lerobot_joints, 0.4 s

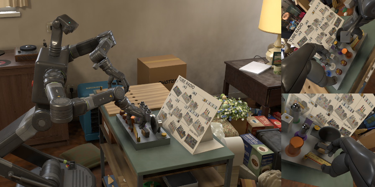R joints 99 84 -90 122 64 -60 44, 473 -360 105, 0 0 -100, 100 3 0, 30, tips 15 25 124, 23 70 125, 6 69 126, -10 40 66, -22 39 59. L joints 123 -8 -86 98 73 -86 88, 397 -189 233, 2 0 -100, -94 34 -2, 60, tips 15 -9 124, 24 -84 125, 7 -84 125, -10 -40 66, -21 -40 59. Torso joints 164. Base. Camera 242 -2029 1006, 14 91 -39, 99 -15 1
{"right_j1.pos": 98.8, "right_j2.pos": 84.1, "right_j3.pos": -89.8, "right_j4.pos": 122.5, "right_j5.pos": 64.0, "right_j6.pos": -59.9, "right_j7.pos": 43.9, "right_grip.pos": 31, "right_thumb_x.pos": 15.2, "right_thumb_y.pos": 24.7, "right_thumb_z.pos": 124.4, "right_index_x.pos": 23.5, "right_index_y.pos": 70.3, "right_index_z.pos": 125.1, "right_middle_x.pos": 6.3, "right_middle_y.pos": 69.1, "right_middle_z.pos": 125.7, "right_ring_x.pos": -10.0, "right_ring_y.pos": 40.3, "right_ring_z.pos": 66.2, "right_little_x.pos": -21.6, "right_little_y.pos": 38.8, "right_little_z.pos": 59.3, "left_j1.pos": 122.6, "left_j2.pos": -7.8, "left_j3.pos": -86.4, "left_j4.pos": 98.1, "left_j5.pos": 72.8, "left_j6.pos": -86.0, "left_j7.pos": 88.1, "left_grip.pos": 62, "left_thumb_x.pos": 15.3, "left_thumb_y.pos": -9.1, "left_thumb_z.pos": 124.1, "left_index_x.pos": 23.7, "left_index_y.pos": -83.7, "left_index_z.pos": 124.8, "left_middle_x.pos": 6.8, "left_middle_y.pos": -84.4, "left_middle_z.pos": 125.1, "left_ring_x.pos": -9.6, "left_ring_y.pos": -40.2, "left_ring_z.pos": 65.7, "left_little_x.pos": -21.1, "left_little_y.pos": -39.5, "left_little_z.pos": 59.0, "t1.pos": 164.1, "forward.pos": 0.0, "left.pos": 0.0, "turn_left.pos": 0.0}

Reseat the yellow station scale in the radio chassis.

{"right_j1.pos": 96.9, "right_j2.pos": 84.1, "right_j3.pos": -90.8, "right_j4.pos": 122.4, "right_j5.pos": 61.5, "right_j6.pos": -57.8, "right_j7.pos": 45.2, "right_grip.pos": 17, "right_thumb_x.pos": 15.3, "right_thumb_y.pos": 31.6, "right_thumb_z.pos": 124.4, "right_index_x.pos": 23.5, "right_index_y.pos": 64.8, "right_index_z.pos": 125.1, "right_middle_x.pos": 6.3, "right_middle_y.pos": 59.6, "right_middle_z.pos": 125.7, "right_ring_x.pos": -10.1, "right_ring_y.pos": 40.0, "right_ring_z.pos": 65.8, "right_little_x.pos": -21.5, "right_little_y.pos": 38.9, "right_little_z.pos": 59.4, "left_j1.pos": 122.6, "left_j2.pos": -7.7, "left_j3.pos": -86.4, "left_j4.pos": 98.1, "left_j5.pos": 72.8, "left_j6.pos": -86.0, "left_j7.pos": 88.2, "left_grip.pos": 63, "left_thumb_x.pos": 15.4, "left_thumb_y.pos": -9.2, "left_thumb_z.pos": 124.1, "left_index_x.pos": 23.6, "left_index_y.pos": -83.9, "left_index_z.pos": 124.8, "left_middle_x.pos": 6.7, "left_middle_y.pos": -85.1, "left_middle_z.pos": 125.0, "left_ring_x.pos": -9.7, "left_ring_y.pos": -40.1, "left_ring_z.pos": 65.4, "left_little_x.pos": -20.9, "left_little_y.pos": -39.5, "left_little_z.pos": 59.0, "t1.pos": 164.1, "forward.pos": 0.0, "left.pos": 0.1, "turn_left.pos": 0.0}
